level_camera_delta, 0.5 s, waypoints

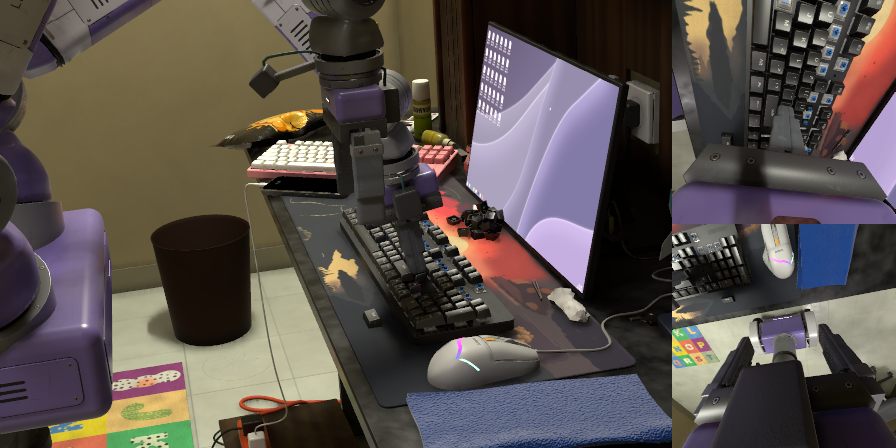R -6 381 1117, 0 100 0, 19 0 -98, 94. L 59 566 1373, 15 99 3, 97 -15 20, 0. Camera 608, -3 35 94, 100 8 0

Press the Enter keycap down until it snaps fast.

R502501501500500500500 L494484490500500503526
